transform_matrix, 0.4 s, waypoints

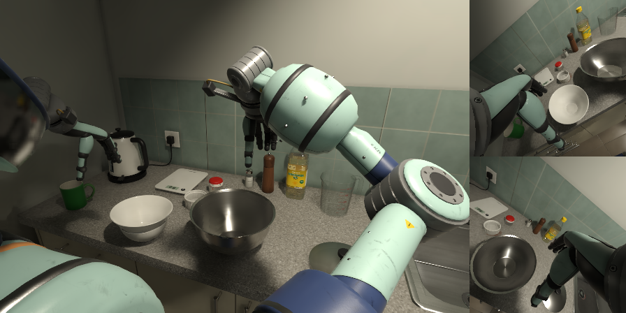R 551 -111 1257, 0 0 -100, 100 0 0, 96, tips 15 -12 123, 21 106 124, 4 106 125, -13 107 122. L 448 280 1203, 0 0 -100, -100 0 0, 96, tips 15 12 123, 21 -106 124, 4 -106 125, -13 -107 122. Camera -7 -272 1478, 87 33 -37, 36 -93 0
right matrix: 0.001 1.000 0.000 0.551 1.000 -0.001 -0.002 -0.111 -0.002 0.001 -1.000 1.257; gripper: 0.096; thumb: 0.015 -0.012 0.123; index: 0.021 0.106 0.124; middle: 0.004 0.106 0.125; ring: -0.013 0.107 0.122
left matrix: 0.001 -1.000 -0.001 0.448 -1.000 -0.001 0.004 0.280 -0.004 0.001 -1.000 1.203; gripper: 0.096; thumb: 0.015 0.012 0.123; index: 0.021 -0.106 0.124; middle: 0.004 -0.106 0.125; ring: -0.013 -0.107 0.122

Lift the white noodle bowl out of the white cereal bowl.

left matrix: 0.053 -0.998 -0.016 0.450 -0.999 -0.054 0.005 0.283 -0.006 0.016 -1.000 1.194; gripper: 0.092; thumb: 0.015 0.005 0.124; index: 0.021 -0.099 0.125; middle: 0.004 -0.099 0.125; ring: -0.013 -0.100 0.122
